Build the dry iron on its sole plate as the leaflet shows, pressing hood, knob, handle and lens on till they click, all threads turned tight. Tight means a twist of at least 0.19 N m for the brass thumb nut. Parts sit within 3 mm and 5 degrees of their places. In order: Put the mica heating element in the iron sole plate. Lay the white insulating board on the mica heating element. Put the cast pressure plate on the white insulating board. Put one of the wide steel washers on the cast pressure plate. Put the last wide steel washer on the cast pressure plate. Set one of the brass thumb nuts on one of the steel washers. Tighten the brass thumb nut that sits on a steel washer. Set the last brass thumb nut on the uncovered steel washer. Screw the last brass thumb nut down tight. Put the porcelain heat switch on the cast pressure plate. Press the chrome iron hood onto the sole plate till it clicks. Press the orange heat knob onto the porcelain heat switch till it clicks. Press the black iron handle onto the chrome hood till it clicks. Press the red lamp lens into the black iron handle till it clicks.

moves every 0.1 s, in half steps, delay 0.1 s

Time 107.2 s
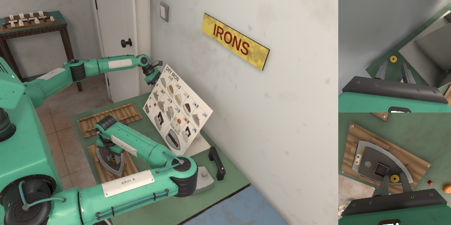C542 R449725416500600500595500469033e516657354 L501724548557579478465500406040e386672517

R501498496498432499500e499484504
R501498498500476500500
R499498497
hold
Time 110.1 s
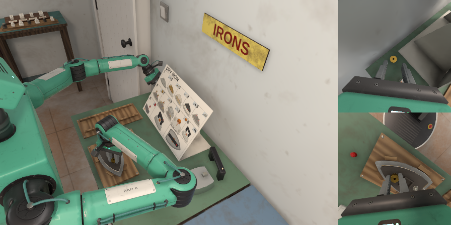C542 R449725416500600499406500534022e515670352 L501724548557579478465500406040e386673517

R500498500502554501500
R500498500502554501500
R500498500502554501500
R500498500502554501500
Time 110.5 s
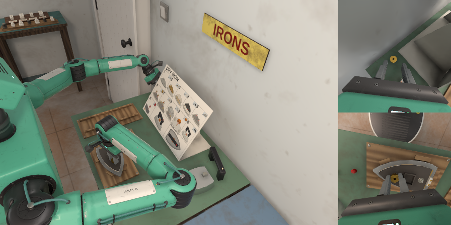C542 R449725416500600500427500569022e515672352 L501724548557579478465500406040e386673517

R500498500502554501500
R501498498502554501500
R501498498502554501500
R501498498502554501500
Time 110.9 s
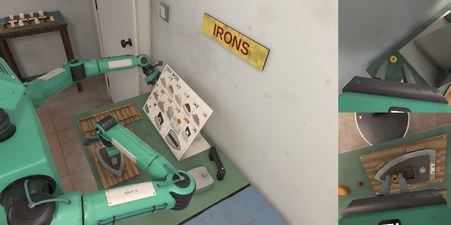C542 R449725416500600499460500592022e515674352 L501724548557579478465500406040e386673517

R501498498500556500500
R501498498501548498500
R499498497500488500500
hold
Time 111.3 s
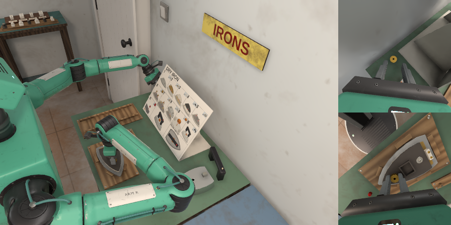C542 R449725416500600500497500600022e514677351 L501724548557579478465500406040e386673517

hold
hold
hold
R499498497500498500511 L510514495
L524530491
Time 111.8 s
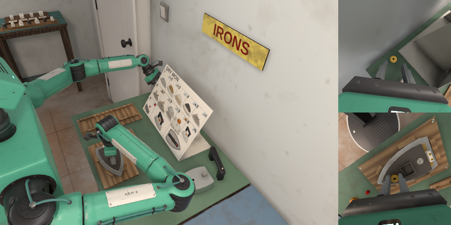C542 R449725416500600500485500599022e514676351 L501724548557579478465500406040e386673517

L531536489
R501494496 L526532492
R501472496 L514518496
R506448496 L503504497
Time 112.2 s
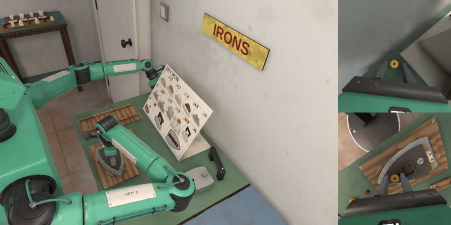C542 R449725416499600499484500599033e514676351 L507731547557579478464500407040e393676514

R530436491500498500500
R562440484500496500540
R595458478500492500540
R614480474500488500540
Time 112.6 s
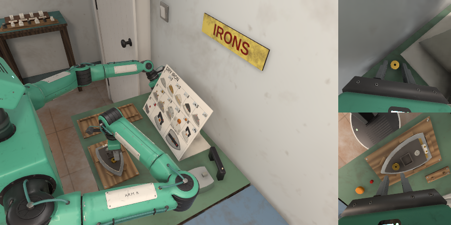C542 R456713414500600499483500599037e517669346 L507732547558579478465500406040e394677514

R600494478500490500540
R571498483501494498533
R537498491501496498500
hold
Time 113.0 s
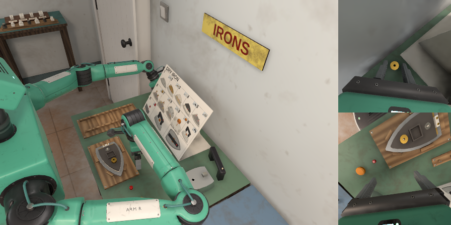C542 R477710410499600500476500597110e521666330 L507732547557579478465500406040e394677514

hold
hold
R499500497 L499496497
hold
hold
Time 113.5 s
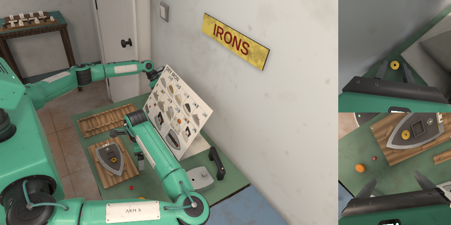C542 R478710410500600500475500597110e521666329 L507732547557579478465500406040e394677514

R498500499 L496496499
hold
L499496497
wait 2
L499498497
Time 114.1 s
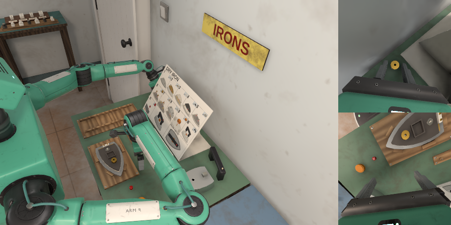C542 R478710410500600500475500597110e521666329 L507732547557579478465500406040e394677514

L499504497
L499508497
L499508497
L499508497
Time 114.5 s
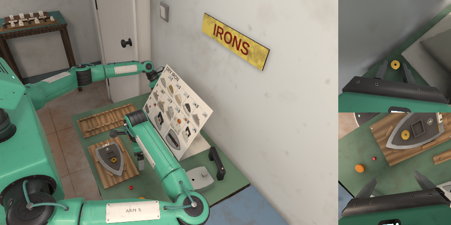C542 R478710410500600500475500597110e521666329 L507734547557579478465500406040e394677514

L497510495
L499496497
L499496497
hold
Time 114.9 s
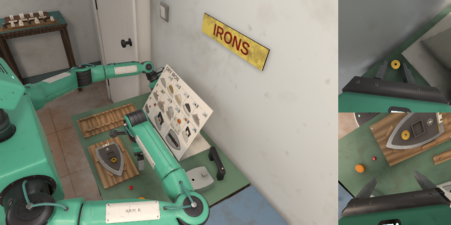C542 R478710410500600500475500597110e521666329 L507734547558579478465500406040e394678513

L497498495
hold
hold
L499496497500500500475
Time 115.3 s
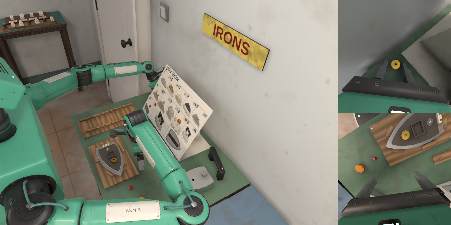C542 R478710410500600500475500597110e521666329 L507734547557579478465500406040e394678513

hold
hold
hold
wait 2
R526498490 L487476500
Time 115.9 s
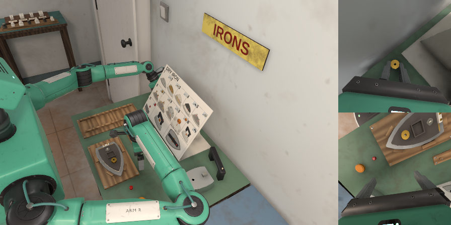C542 R478710410500600500475500597110e521666329 L507734547557579478465500406022e394678513

R558500483500496500500 L475452505
R592500475500492500500 L461430510
R616502473500490500500 L448422510
R629502471500490500500 L432428495500504500500
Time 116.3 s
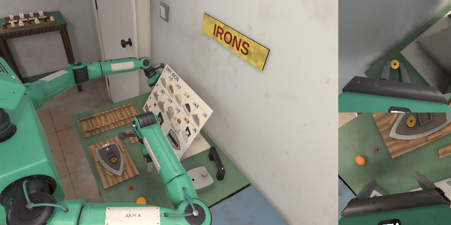C542 R490711407500600499472500596110e522666321 L502726549558579478465500406022e388674516

R629502471501490498500 L423442471500512500500e417476521
R627504472501488498500 L412460442500522500500e408480518
R624506473501488498500 L403474418500532500500
R609512476503490499500 L401486403497536501500
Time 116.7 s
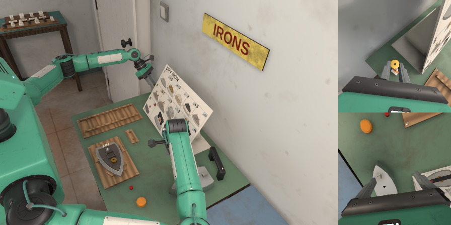C542 R518712401500600499464500593110e522665309 L486713543556579474457501410022e369669522

R588520480503492499500 L406492396497534501500
R559530486 L414496390498534499500
R537534491 L420496384500534500500e434488495
R516522495 L431498377499534502500
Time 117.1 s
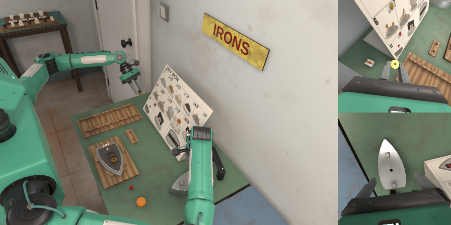C542 R538716397499600500459499591110e522666305 L466711522548579461436501423022e348668522

L439500371497536501500
L448502369497538501500
L455504367500538500500
L462504366500536500500
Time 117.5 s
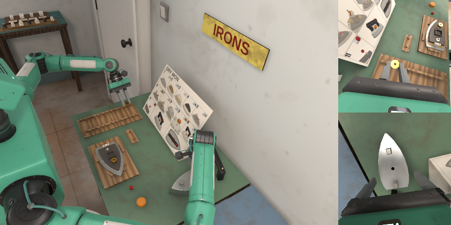C542 R540719396500600500459500591110e522667305 L452711495536579450419500442022e339666521

L467504363497534501500
L471506364497534501500e539512504
L473508365500534500500e549514505
L473508371500536500500e562520503
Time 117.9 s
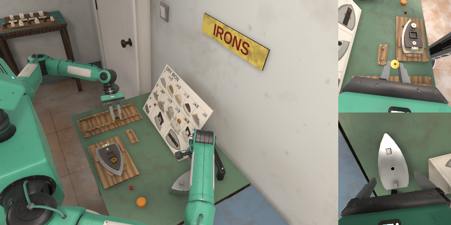C542 R540719396500600500459500591110e521667305 L445713466521579442406500465022e343668521

L474512380500534500500e567528501
L479516403500528500500e561526499
L484520427498520499500e549520497
L490526453e531520495
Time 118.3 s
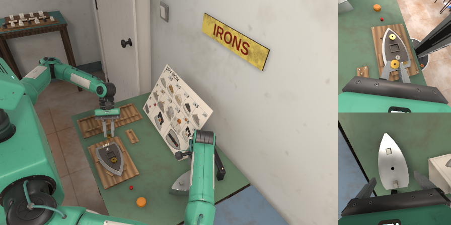C542 R540719396500600500459500591110e521667305 L439716441507579440401500488022e355673522

L493532470500502500500
L496520486
L497506495
hold
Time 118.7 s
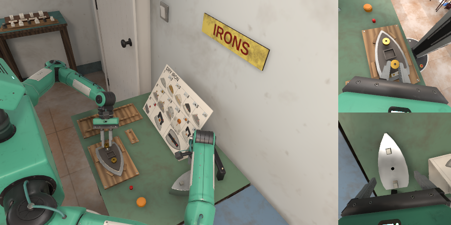C542 R540719396500600500459500591110e522667305 L438721433504579439400500493022e360676521

hold
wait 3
R498498499 L500500500
hold
hold
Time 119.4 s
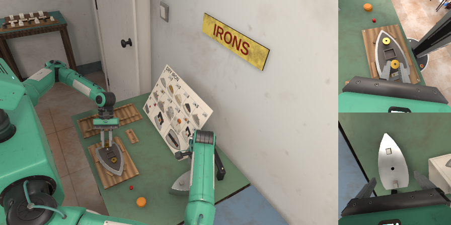C542 R540719396500600501459500591110e521667305 L438722433504579439400500493022e360677521

hold
R498496499 L498500499
L498502499
L500504500
L500506500
L498508499
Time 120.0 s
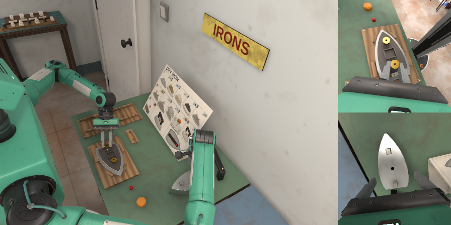C542 R540719396500600500459500591110e522667305 L438722434504579439400500493022e359677521

L498510499
L498510499
L499510497
L498498499
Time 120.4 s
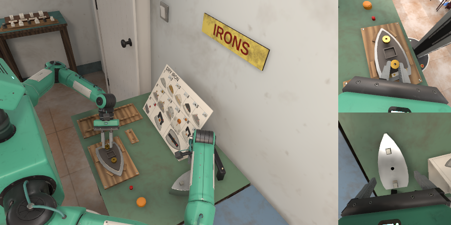C542 R540719396500600501459500591110e522667305 L438724434505579439400500493022e359678521

hold
hold
hold
hold
hold
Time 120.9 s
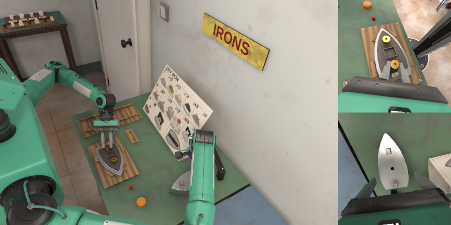C542 R540719396500600501459500591110e522667305 L438724434505579439400500493022e359678521

L499498497500500500516
hold
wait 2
L498500499
L498500499515500501500
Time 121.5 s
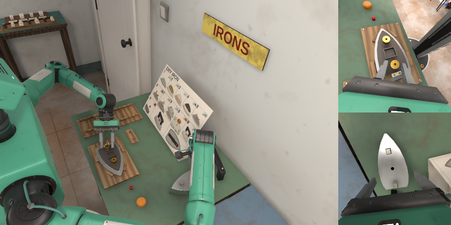C542 R540719396500600501459500591110e522667305 L438724433505579439400500493038e359678521

L500498500531502502500
L501496498541504503500
L501496498546504502500
L501494498548504501500
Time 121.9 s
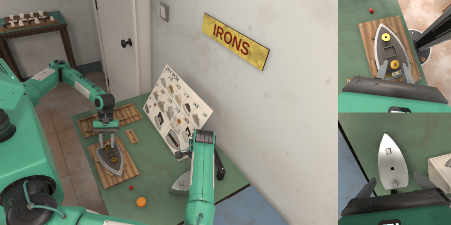C542 R540719396500600500459500591110e522667305 L438724434502589454400500494038e367675521

L500494500548504501500
L500494500544502502500
L498492499540502500500
L498494499529502501500
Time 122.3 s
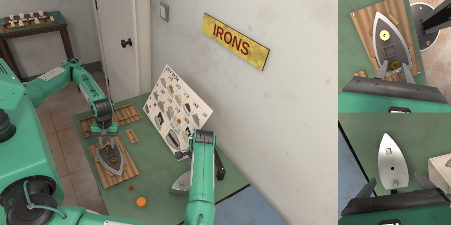C542 R540719396500600500459500591110e522667305 L438723433500599487400500497038e386671518

hold
hold
hold
hold
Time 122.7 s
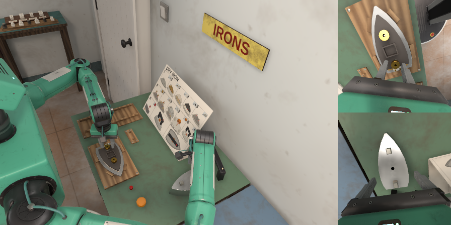C542 R540719396500600501459500591110e522667305 L438723433500600500400500498038e394669515

hold
L496500499
L496502499500500500477
hold
hold
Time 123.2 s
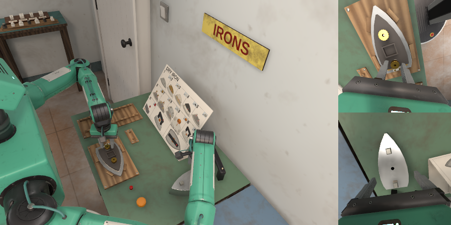C542 R540719396500600501459500591110e522667305 L438723433500600500400500498026e394670515

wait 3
L498500499
hold
hold
L498500499500548500500e503488499
L498500499500596500500
L498500499499614502500
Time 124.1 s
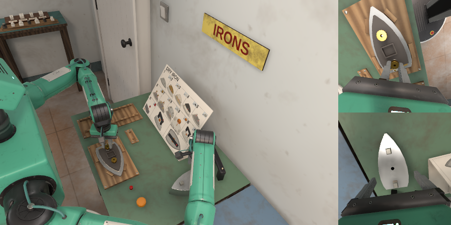C542 R540719396500600501459500591110e522667305 L438723433500600500401500512022e394669515

L498500499501614503500
L498500499501614503500e506480500
L498500499501614503500
L498500499501614503500
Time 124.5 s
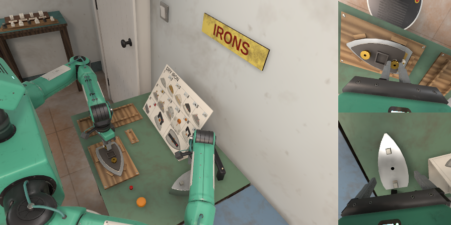C542 R540719396500600501459500591110e522667305 L438723433500600500444501583022e395665516

L496500499501614503500
L498500499501614503500
L498500499501614503500e507482498
L498500499501614503500
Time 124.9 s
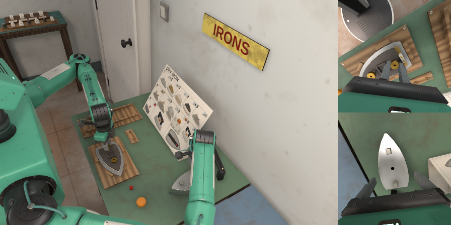C542 R540719396500600501459500591110e522667305 L438723433500600500526500596022e395663516

L497500501501614503500
L497500501499614502500
L497500501499614502500e500486500
L497500501501614503500
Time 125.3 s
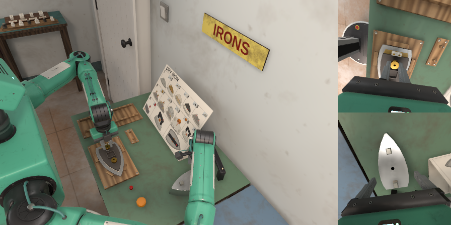C542 R540719396500600501459499591110e522667305 L438723433500600500590500543022e396660516

L497500501501614503500
L497500501501614503500e505486497
L498500499501614503500
L498500499501614503500
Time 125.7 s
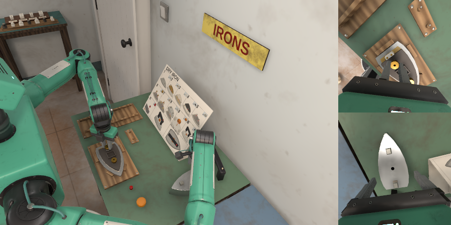C542 R540719396500600501459500591110e522667305 L438723433500600500591500460022e396656516

L500500500499616502500
L500500500499616502500e503488497
L500500500499614502500
L500500500500614500500
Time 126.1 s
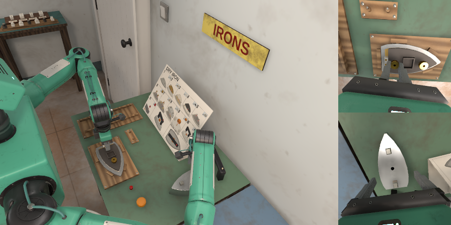C542 R540719396500600501459500591110e522667305 L437723433500600500528500404022e397654515

L500500500500614500500e503484497
L500500500501614503500
L498500499501606503511
L498500499500570500500
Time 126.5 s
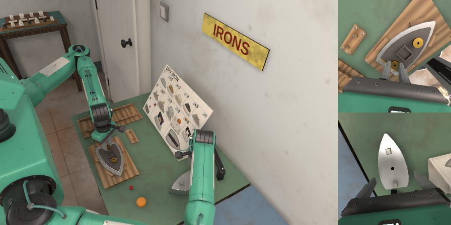C542 R540719396500600501459500591110e521667305 L437724433500600500446500416022e397651515

L498500499500522500500
L498500499500460500500
L499500497501408498500
L498498499501386498500e497508503
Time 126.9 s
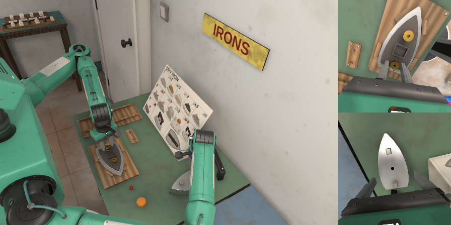C542 R540719396500600501459500591110e522667305 L438724433500600500432500427033e397651515

L498498499499382497500
L498498499501382498500
L498498499501382498500
L498500499501382498500
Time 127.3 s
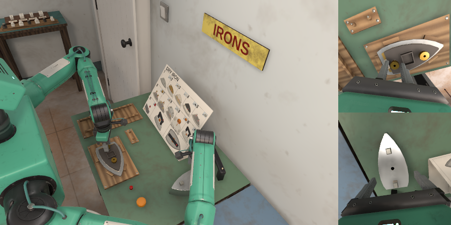C542 R540719396500600501459500591110e522667305 L437724433500600500512500401033e397653515

L498500499501382498500e497510503
L498500499501382498500
L498498499501382498500
L498498499501382498500
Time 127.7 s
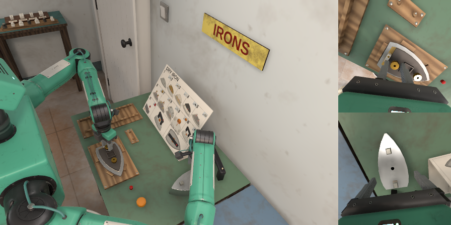C542 R540719396500600501459500591110e522667305 L438724433500600500585500447033e396656515

L498498499501382498500e497512501
L498500499501382498500
L498498499501382498500
L498500499501382498500e497512501
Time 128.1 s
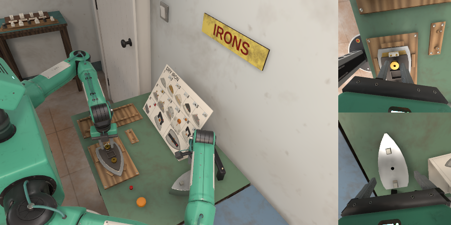C542 R540719396500600501459499591110e522667305 L438724433500600500594500533033e396659516

L498500499501382498500
L499498497501382498500
L498498499499382497500e496512499
L498500499499382497500
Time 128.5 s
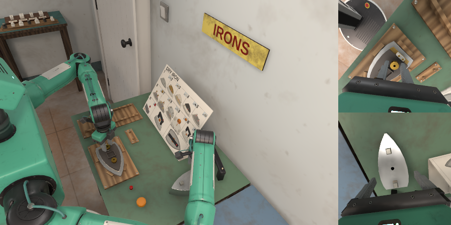C542 R540719396500600501459500591110e522667305 L438724433500600500534500594033e395663515

L498498499501382498500
L498498499501382498500
L498500499501382498500e499514497
L498500499501382498500
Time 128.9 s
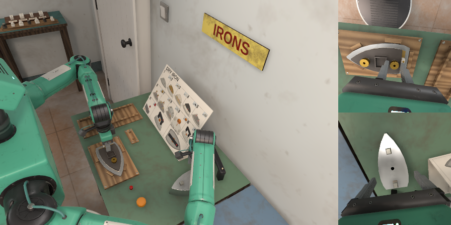C542 R540719396500600501459500591110e522667305 L437724433500600500448500585033e395666515

L498498499501382498500
L498498499501382498500e496518501
L498498499499390496500
L498500499501430498500
